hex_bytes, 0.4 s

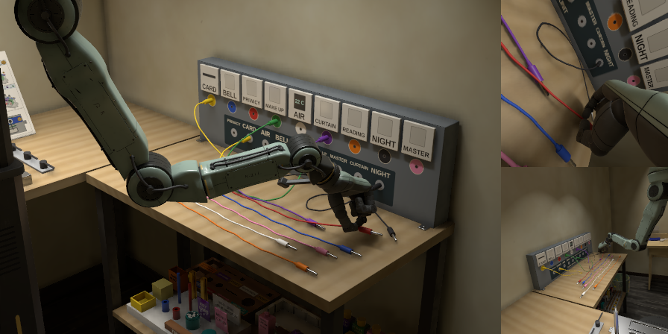R 257 787 1452, 33 90 -28, 64 0 77, 0, tips 22 45 129, 25 66 131, 8 53 77, -14 50 69. Camera 1620, 0 39 92, 100 0 0

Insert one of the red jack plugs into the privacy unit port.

82E6555F57BE8127ACFF880180D7F6800800800800800800800800800
